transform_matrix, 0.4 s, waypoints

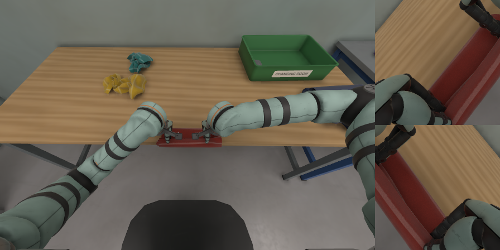R 403 -72 45, -26 -1 -97, 96 14 -26, 0, tips 11 30 106, 14 44 106, 2 43 106. L 404 73 44, -26 0 -97, -96 14 26, 0, tips 12 -31 106, 16 -44 106, 2 -43 107. Base. Head 0 48. Camera 147 -1 533, 55 0 -84, 0 -100 0
right matrix: -0.134 0.956 -0.261 0.403 0.991 0.137 -0.007 -0.072 0.029 -0.259 -0.965 0.045; gripper: 0.000; thumb: 0.011 0.030 0.106; index: 0.014 0.044 0.106; middle: 0.002 0.043 0.106
left matrix: -0.132 -0.957 -0.258 0.404 -0.991 0.136 0.003 0.073 0.032 0.256 -0.966 0.044; gripper: 0.000; thumb: 0.012 -0.031 0.106; index: 0.016 -0.044 0.106; middle: 0.002 -0.043 0.107
base: 0.000 0.000 0.000
head: -0.001 0.839

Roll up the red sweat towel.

right matrix: -0.112 0.855 -0.506 0.417 0.992 0.127 -0.004 -0.072 0.060 -0.502 -0.863 0.041; thumb: 0.014 0.052 0.098; index: 0.016 0.031 0.101; middle: 0.003 0.037 0.103
left matrix: -0.114 -0.858 -0.501 0.418 -0.992 0.129 0.004 0.074 0.061 0.498 -0.865 0.040; thumb: 0.014 -0.054 0.098; index: 0.017 -0.032 0.102; middle: 0.004 -0.034 0.102
head: -0.002 0.839
